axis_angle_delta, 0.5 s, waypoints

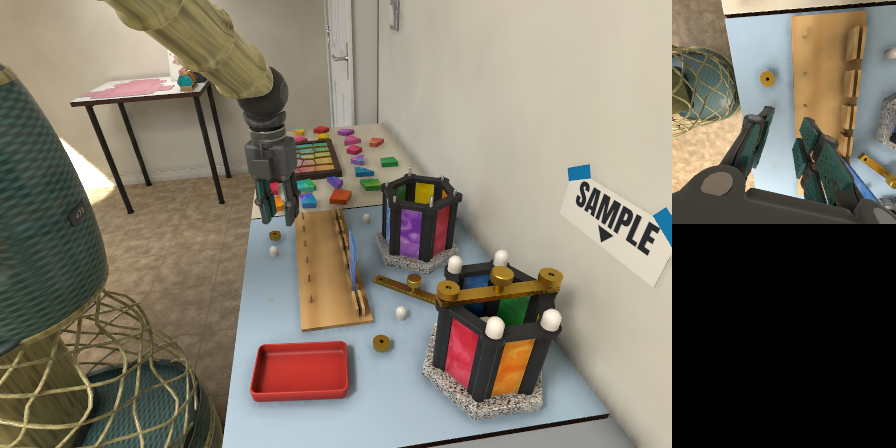R 592 -29 108, 0 0 -100, 94 -34 0, 36. Camera 650 -689 480, 7 84 -53, 99 -11 -5

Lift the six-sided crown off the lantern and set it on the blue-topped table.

position: 17.8 -2.4 9.3; rotation: -0.02 0.02 1.00 17.1
